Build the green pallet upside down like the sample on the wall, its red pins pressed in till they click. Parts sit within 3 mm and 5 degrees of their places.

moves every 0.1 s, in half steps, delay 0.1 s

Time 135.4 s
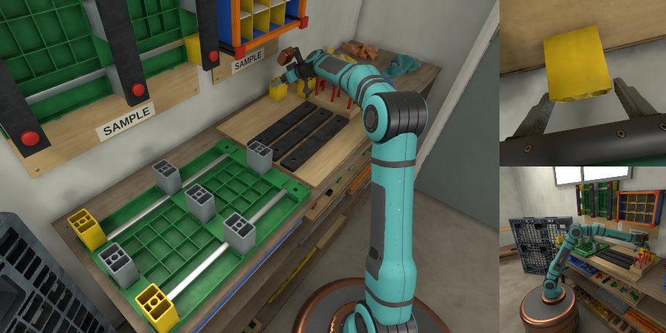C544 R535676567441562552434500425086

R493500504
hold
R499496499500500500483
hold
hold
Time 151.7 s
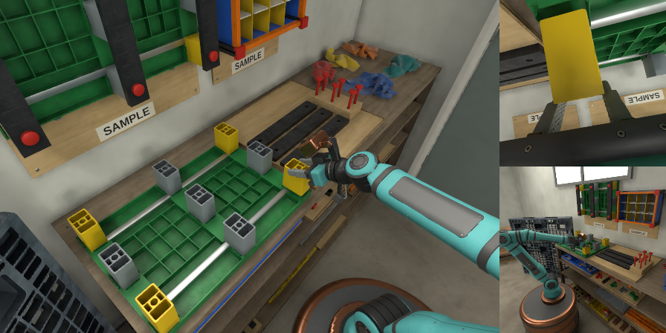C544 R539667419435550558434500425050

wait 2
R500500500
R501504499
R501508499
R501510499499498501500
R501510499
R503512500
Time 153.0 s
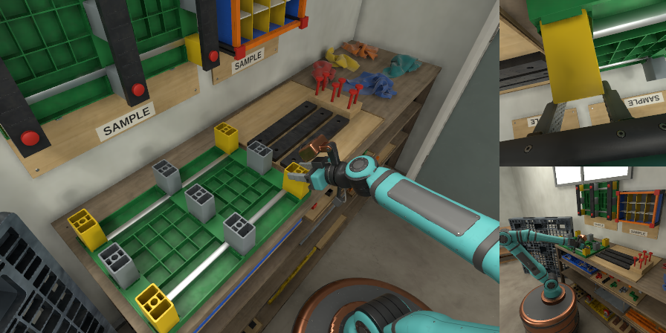C544 R539671419435550557434500425050

hold
R500498500500500500500
hold
hold
hold
R502498499500500500510
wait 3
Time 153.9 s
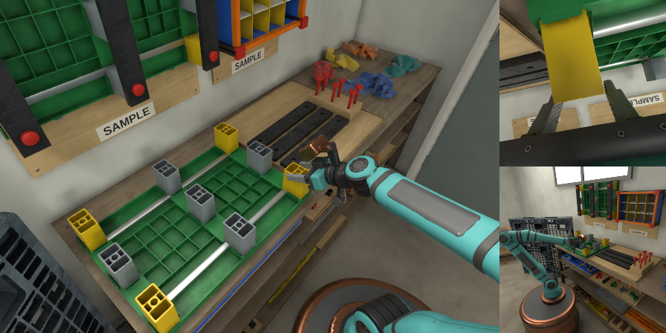C544 R539671419435550557434500425060

R500494500
R501478502
R503460503500498500500
R505444509499492498500
R508442522496482495509
R515458542495468491500
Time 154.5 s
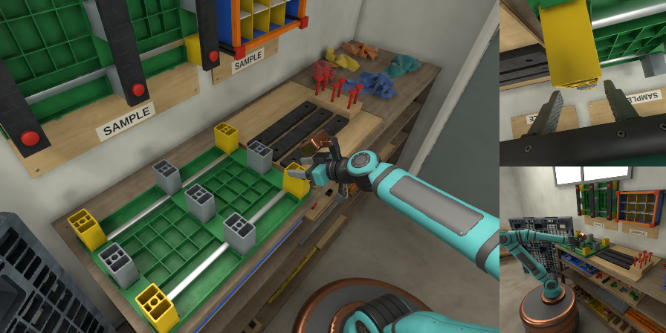C544 R539665419434550556435500424060

R520480561494454489500
R527500574495442489500
R533514583494436490500
R538524589496432491500
R539530590496430491500
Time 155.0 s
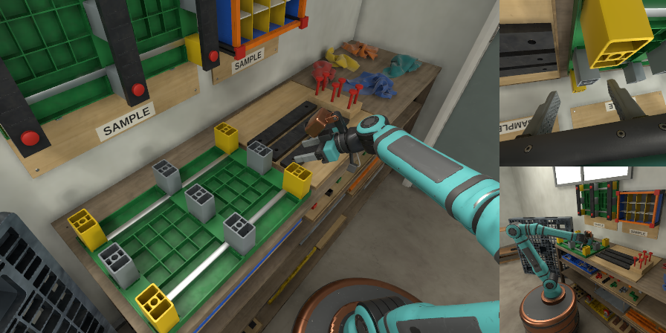C544 R544661432424557530464501407069

R541536590498428492500
R543538590498426490500
R545542592499424490500
R545542593503424490500
R545544593504426490500
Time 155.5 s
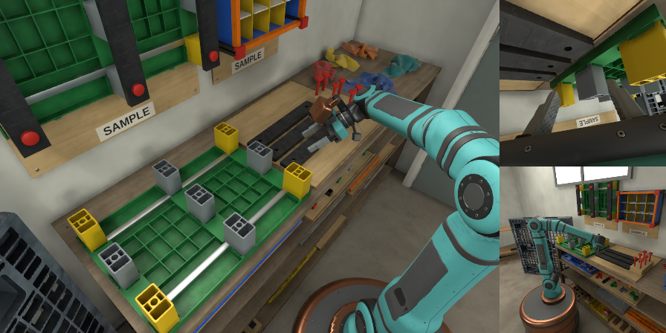C544 R552668451424563487517500401069

R547544591505426491500
R545542586504432491500
R539536574504440493500
R529526557503454495500
R520516538503468497500
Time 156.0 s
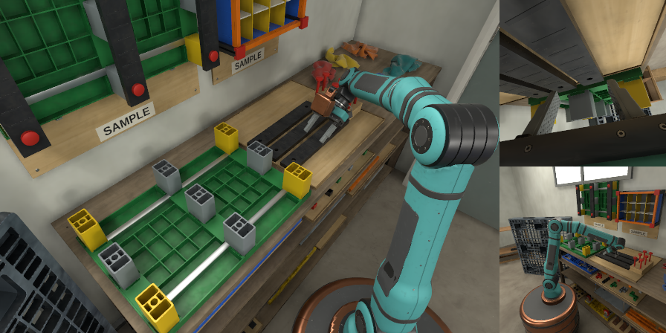C544 R562678471444569453564500423069

R512508520501482499500
hold
hold
hold
hold
hold
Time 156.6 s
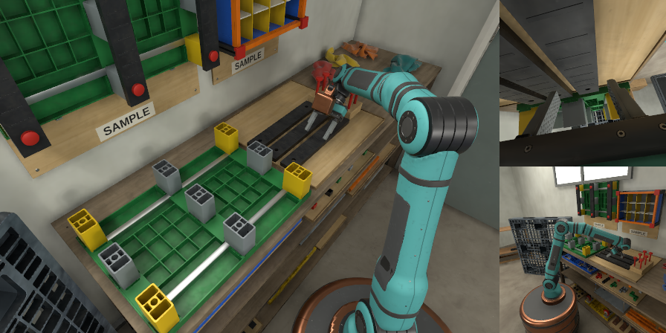C544 R565681476452570446575500434069

hold
R497496497
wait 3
R500510497
R500522497
R500540497
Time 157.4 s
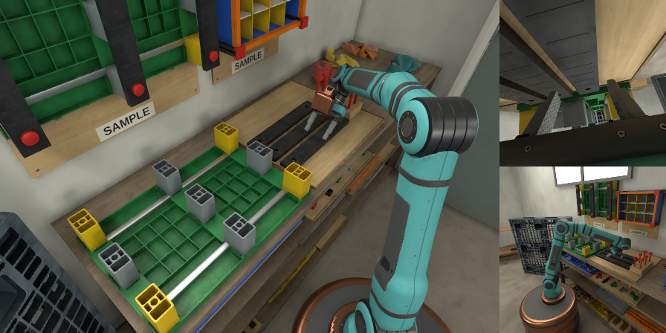C544 R565681476452570446575500434069

R500550497
R500550497
R500540497
R500522497
hold
